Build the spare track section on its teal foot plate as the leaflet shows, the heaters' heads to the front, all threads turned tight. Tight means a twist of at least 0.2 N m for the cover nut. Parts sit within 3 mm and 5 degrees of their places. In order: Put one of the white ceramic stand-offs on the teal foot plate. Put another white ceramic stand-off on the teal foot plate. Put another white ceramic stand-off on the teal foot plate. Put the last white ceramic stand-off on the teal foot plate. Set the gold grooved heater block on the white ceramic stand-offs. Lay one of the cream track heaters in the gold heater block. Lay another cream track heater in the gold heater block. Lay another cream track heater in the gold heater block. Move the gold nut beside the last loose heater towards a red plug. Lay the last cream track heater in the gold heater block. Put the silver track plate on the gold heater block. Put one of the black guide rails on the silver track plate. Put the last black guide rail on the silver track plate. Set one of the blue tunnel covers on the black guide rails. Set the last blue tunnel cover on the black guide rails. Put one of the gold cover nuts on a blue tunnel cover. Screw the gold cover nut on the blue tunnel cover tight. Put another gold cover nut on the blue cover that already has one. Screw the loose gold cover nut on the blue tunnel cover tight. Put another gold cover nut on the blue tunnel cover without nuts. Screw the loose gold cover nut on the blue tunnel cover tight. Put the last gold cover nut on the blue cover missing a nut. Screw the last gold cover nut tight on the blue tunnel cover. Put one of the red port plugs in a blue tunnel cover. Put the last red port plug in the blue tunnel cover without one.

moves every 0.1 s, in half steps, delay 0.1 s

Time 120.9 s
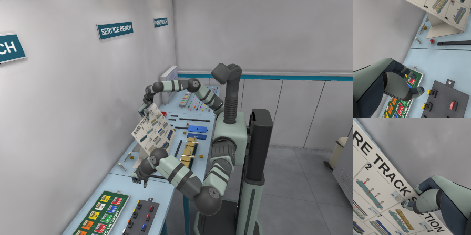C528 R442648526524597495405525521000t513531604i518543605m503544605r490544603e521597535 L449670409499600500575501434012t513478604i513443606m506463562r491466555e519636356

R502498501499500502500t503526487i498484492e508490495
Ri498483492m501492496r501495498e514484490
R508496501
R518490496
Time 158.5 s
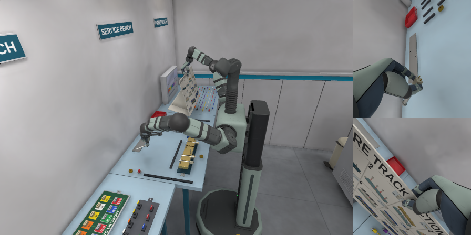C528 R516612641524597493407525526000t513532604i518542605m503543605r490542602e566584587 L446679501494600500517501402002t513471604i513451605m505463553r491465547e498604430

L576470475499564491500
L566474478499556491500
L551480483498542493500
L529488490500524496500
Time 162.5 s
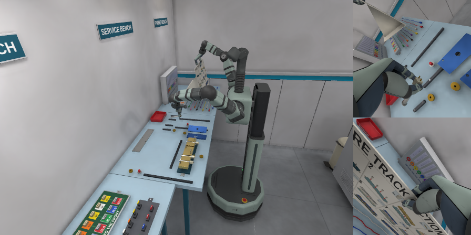C528 R551612719524597493407525526000t513532604i518542605m503543605r490542602e601584664 L498667567497600501473500404002t513471604i513451605m506462553r491464546e543598498

L541528396503498510500
L543538392503498510500
L539538397502500511500e559526422
L531530422503500510500e543546426
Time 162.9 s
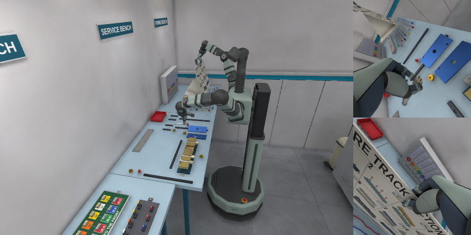C528 R552612718524597493407525526000t513532604i518542605m503543605r490542602e601584664 L507674544488599504474500403002t513471604i513451605m506462553r491464546e557601480

L524520447e516586423
L519514456499500504500e503608429
L517514455500500504500e505606442
L521516450500500504500e509604454
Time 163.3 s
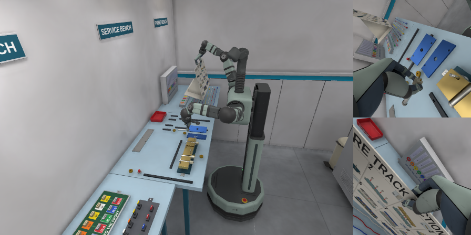C528 R551612718524597493407525526000t513532604i518542605m503542605r490542602e601584664 L510678535485599505474501403002t513471604i513451605m506462553r491464546e560617467

Rt503524489 L530522432500498506500e517630460
R504498500 L535530417501498509500e523650468
L530524432e525600484
L519514460499500502500e522532491
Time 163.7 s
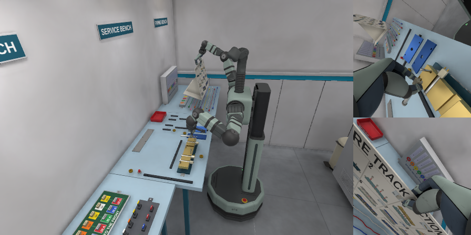C528 R551612718524597493407525526000t513532604i518542605m503543605r490542602e601584664 L516683521479597507475501403002t513471604i513451605m506462553r491464546e564646458

L513508477e519502494
L509504482499500502500e515500493
L507504481e519498494
L510506480499498502500e519498494
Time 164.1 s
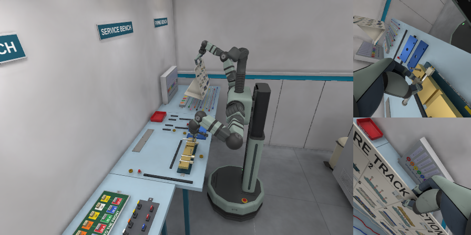C528 R551612718524597493407525526000t513532604i518542605m503543605r490542602e600584664 L518686515478597507475501403002t513471604i513451605m506462553r491464546e570651456

L510506480e517500496
L510504480499500502500e518500498
L510506480501500503500e521500495
L510512478501500503500e523502496
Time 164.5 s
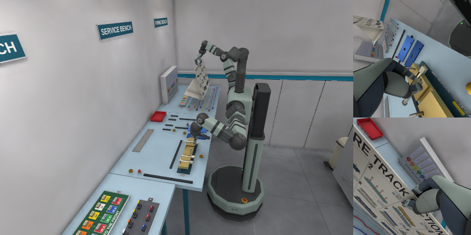C528 R551612718524597493407525526000t513532604i518542605m503542605r490542602e601584664 L520687510476597507475501403002t513471604i513451605m506462553r491464546e574652455

L514520475501500503500e527506495
L510516480e520506499
L506508489499500502500e509502499
Le501496498
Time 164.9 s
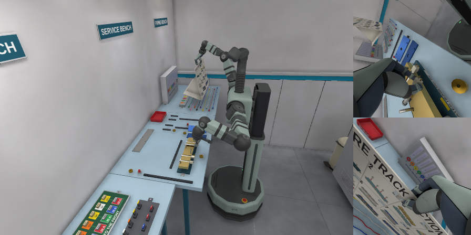C528 R551612718524597493407525526000t513532604i518542605m503542605r490542602e600584664 L521691506475597507475501403002t513471604i513451605m506462553r491464546e578653454

hold
hold
hold
hold
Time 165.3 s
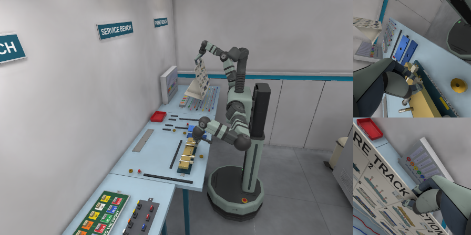C528 R551612718524597493407525526000t513532604i518542605m503542605r490542602e601584664 L521691506475597507475500403002t513471604i513451605m506462553r491464546e579652454

L502498501
L503498503
hold
L502498501
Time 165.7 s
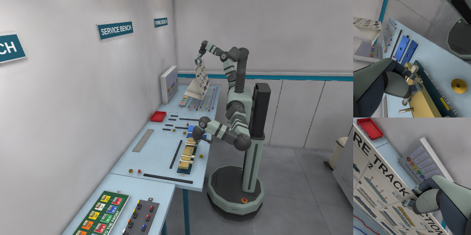C528 R551612718524597493407525526000t513532604i518542605m503542605r490542602e601584664 L521691507475597507475500403002t513471604i513451605m506462553r491464546e579652454

hold
hold
L501506503
L501512503501500503500
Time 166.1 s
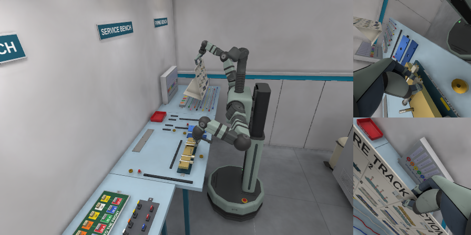C528 R551612718524597493407525526000t513532604i518542605m503542605r490542602e601584664 L521691507475597507475500403002t513471604i513451605m506462553r491464546e579652454

L501512503
L502512501e505492498
L503512499e505490498
L503510499e503496499
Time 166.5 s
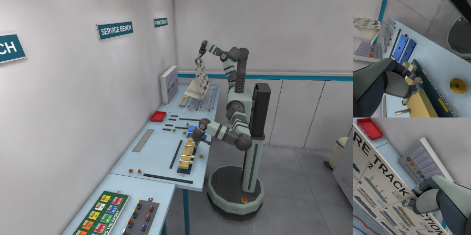C528 R551612718524597493407525526000t513532604i518542605m503542605r490542602e601584664 L521694507474596507475501403002t513471604i513451605m506462553r491464546e580652454

Le500498500
hold
hold
hold
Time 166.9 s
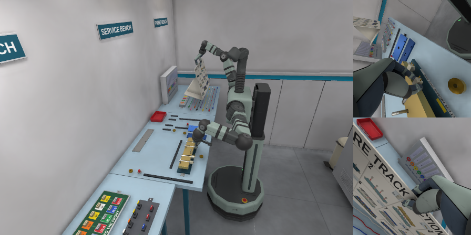C528 R551612718524597493407525526000t513532604i518542605m503542605r490542602e600584664 L521695507474596507475501403002t513471604i513451605m506462553r491464546e580651454

L502500501t502489497i502510497
Ri497482490m500498499r500496498 Lt501500500i500501500
Lt500501500i499500500
Li500500499
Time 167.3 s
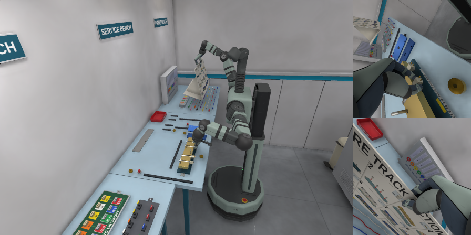C528 R551612718524597493407525526000t513532604i518541605m503543605r490541602e601584664 L521695507474596507475501403004t513473605i513449606m506462553r491464546e580651454

Ri497483491 L503498499t500500499i500499499
Lt500501500
Lt500505500i500495500m500500501
Li499495500m500500502r500501504
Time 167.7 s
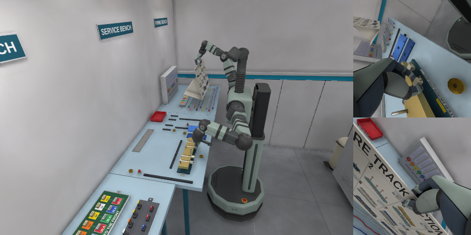C528 R551612718524597493407525526000t513532604i518541605m503542605r489541602e601584664 L521695507474596507475501403007t513474604i513448605m506462553r491464546e581651454

Lt500503500m500501506r500502505
Lm500502506r500502506
L502492501r500501505
L502478501m500501503e496488499
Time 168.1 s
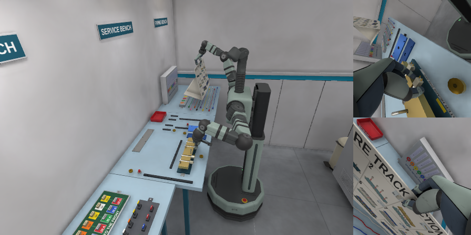C528 R551612718524597493407525526000t513532604i518541605m503542605r489541602e601584664 L521695507474596507475501403012t512478604i512443605m506464558r492466552e581651454

L503460499m500500502r500500502e496482500
L503448499m500500502e490482498
L502446501r500500501e489482502
L502454501m500499501e489484502
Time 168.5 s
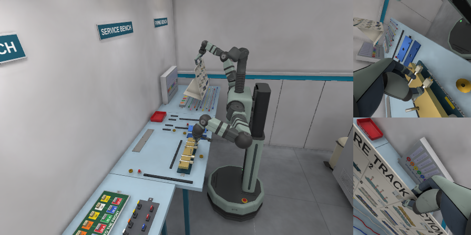C528 R551612718524597493407525526000t513532604i518541605m503542605r489541602e601584664 L521686507474596507475501403012t512478604i512443605m506465561r492466555e580648454

L502470501e492488499
Lm500499501e496494499
hold
hold
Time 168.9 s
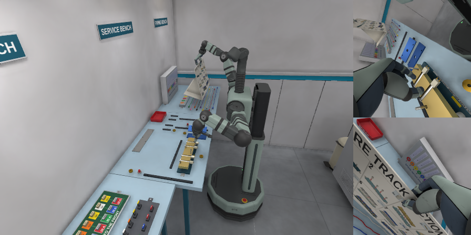C528 R551612718524597493407525526000t513532604i518542605m503542605r489541602e600584664 L521681507474596507475501403012t512478604i512443605m506464562r492466555e578646454

L503498499
Lt500501500i500499501m499500501
Lt500508501i500491502m499499510
Lt500519502i503480502m498491527
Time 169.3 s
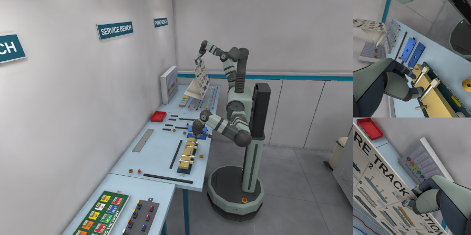C528 R551612718524597493407525526000t513532604i518541605m503542605r489541602e600584664 L521681507474596507475501403014t512479604i512441606m505464563r492466555e578646454

Lt500527500i506474499m498467539
Lt500524497i506479497m500450530
Li505488497m502462514
Lm502477501
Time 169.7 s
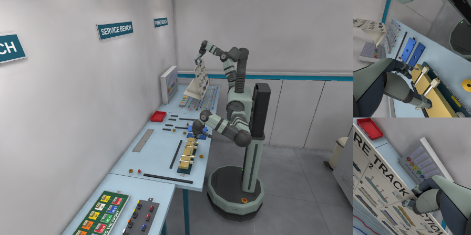C528 R551612718524597493407525526000t513532604i518541605m503542605r489541602e600584664 L521681507474596507475501403079t512508604i519412605m504420606r492466555e578646454

Lm501491500
hold
hold
L493482506498496499500t500497501i500503501
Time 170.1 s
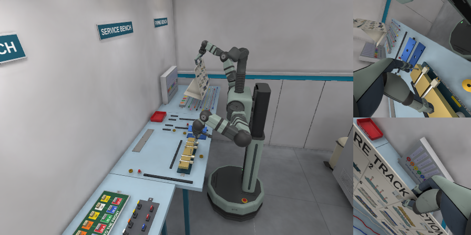C528 R551612718524597493407525526000t513532604i518542605m503542605r489541602e600584664 L521681507474596507475501403081t512510603i520411604m505411605r492466555e578646454

L481470516498488499500t500491501i500507501m500504499
L455484541499476497500t500491501i500507501m500508500
L429506565500464494500t501493501i500505500m500510500
L410518580501456492500t500496500i500505500m500505500
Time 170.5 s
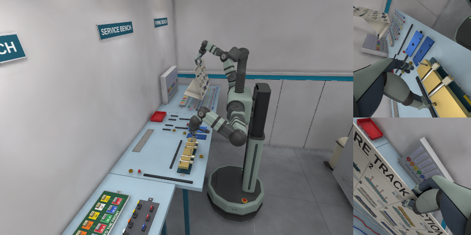C528 R552612718524597493407525526000t513532604i518541605m503542605r489541602e600584664 L513678513475597503488500401072t512502604i520418605m505416605r492466555e572645455

L405520584501452492500t500499500i500502500m501500500
L404522586500450494500t500493500i500502500m500502500r500500499
L406522586500450494500t500499500m500502500r500499500e399504558
Rt501524489r501496498 L406522586503450493500t500496500i500502500r500499500e401508572
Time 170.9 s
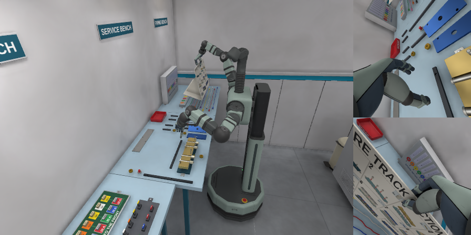C528 R551612718524597493407525526000t513532604i518541605m503542605r489541602e601584664 L490683534483598495529500404063t513497605i520422605m505421605r492466555e547644467

L404522586505450493500t500502500i500501500m500501500r500500501e407510578
L402522585504450495500e413508589
L403522583504450495500e420508600
L405522584504450495500
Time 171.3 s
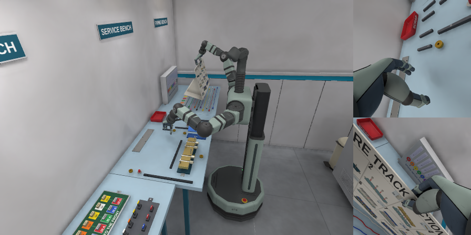C528 R551612718524597493407525526000t513532604i518541605m503543605r490541602e601584664 L468687553492599494562501421063t512498605i520423605m505422605r492466556e528646486

L405522584506450496500t500501500
L405522584507450498500
L408520581507452498500
L425516564504460500500
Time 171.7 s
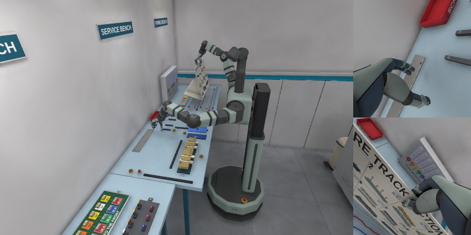C528 R551612718524597493407525526000t513532604i518541605m503543605r490541602e601584664 L447692572498600497586501449064t512499605i520423605m505422605r492466556e517645513

L444514547503470499500
L451512539504474500500
L460512532504478501500
L474520522502484501500
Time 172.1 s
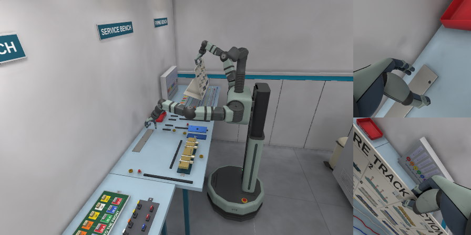C528 R551612719524597493407525526000t513532604i518541605m503543605r490541602e601584664 L437695581499600500594501466064t512499605i520423605m505422605r492466556e515643531

L484524513502490501500
L492514505502494501500e522508583
Le515504551
hold
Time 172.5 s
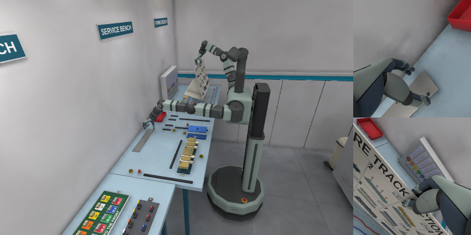C528 R552612719524597493407525526000t513532604i518541605m503543605r490541602e601584664 L433699584499600501596501473064t512499605i520423605m505422605r492466556e520644552

hold
L505514491e491512473
L508524490e483522453
Re493504502 L508526490e488522459
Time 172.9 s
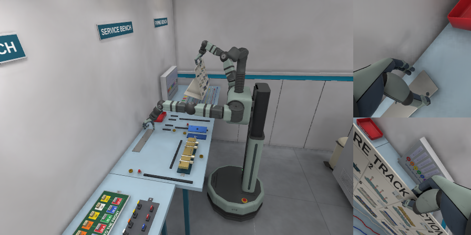C528 R552612719524597493407525526000t513532604i518541605m503543605r490541602e601584664 L433702584499600500596501473064t512499605i520423605m505422605r492466556e518646546

L508524490e493520478
Re491506501 Le497510490
Re489510500 Le500502500
Re491514496 L506504496500500500500e500502504
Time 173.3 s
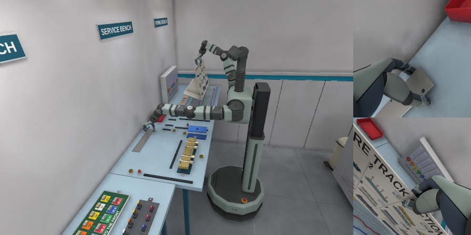C528 R552612719524597493407525526000t513532604i518541605m503543605r490541602e601583665 L433704583499600501596502473064t512499605i520423605m505422605r492466556e517648543

Le500502506
Re493508497
L506504496e501502509
Lm500501501e501500509
